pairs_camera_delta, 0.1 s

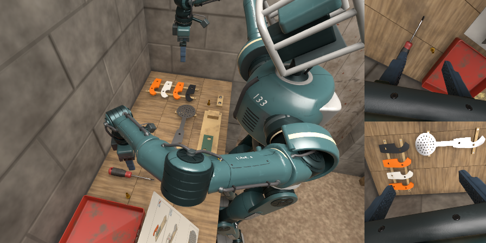R 6 -303 940, -1 66 75, -4 75 -66, 110. L -177 130 765, 0 66 75, 13 74 -66, 61. Base. Camera 878, 1 -66 -75

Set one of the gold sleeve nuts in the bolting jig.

R: position x=+0 y=+0 z=+0 | L: position x=-16 y=+45 z=+28 rotation rx=+0.1 ry=-2.7 rz=-2.3 grip=-15 | base forward=+0 left=+0 turn_left=+0.0
